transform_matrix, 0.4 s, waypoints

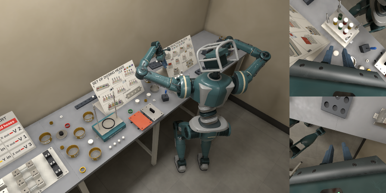R 400 -238 1005, 0 0 -100, 91 -42 0, 27. L 366 283 1021, -18 -44 -88, -93 38 0, 30. Base. Camera -1059 616 2094, 70 -7 -71, -10 -99 0
right matrix: 0.423 0.906 -0.001 0.400 0.906 -0.423 -0.004 -0.238 -0.004 0.000 -1.000 1.005; gripper: 0.027
left matrix: -0.335 -0.926 -0.176 0.366 -0.816 0.378 -0.436 0.283 0.470 -0.002 -0.882 1.021; gripper: 0.030
base: 0.000 0.000 0.000

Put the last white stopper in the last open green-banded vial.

right matrix: 0.423 0.906 -0.003 0.400 0.906 -0.423 -0.004 -0.238 -0.005 -0.001 -1.000 1.005
left matrix: -0.006 -1.000 -0.004 0.428 -0.882 0.008 -0.472 0.337 0.472 0.001 -0.882 1.007
base: 0.000 0.000 -0.001
